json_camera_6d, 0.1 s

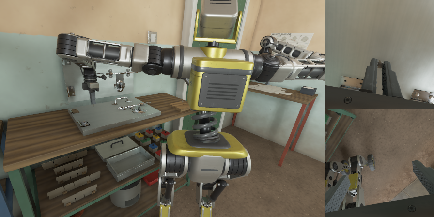R 534 -149 913, -6 93 36, 100 5 4, 110. L -406 -40 941, -6 93 37, 64 32 -70, 10. Base. Camera 415, 6 -93 -36
{"right": {"position": [0.534, -0.149, 0.913], "rotation": [-0.017, -0.366, 0.930, 0.998, 0.053, 0.039], "gripper": 0.110}, "left": {"position": [-0.406, -0.040, 0.941], "rotation": [0.769, -0.193, 0.610, 0.637, 0.316, -0.703], "gripper": 0.010}, "base": [0.000, 0.000, 0.000]}

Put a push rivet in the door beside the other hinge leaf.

{"right": {"position": [0.534, -0.149, 0.913], "rotation": [-0.017, -0.366, 0.931, 0.998, 0.052, 0.039], "gripper": 0.110}, "left": {"position": [-0.461, -0.031, 0.919], "rotation": [0.769, -0.189, 0.611, 0.636, 0.318, -0.703], "gripper": 0.000}, "base": [0.000, 0.000, 0.000]}
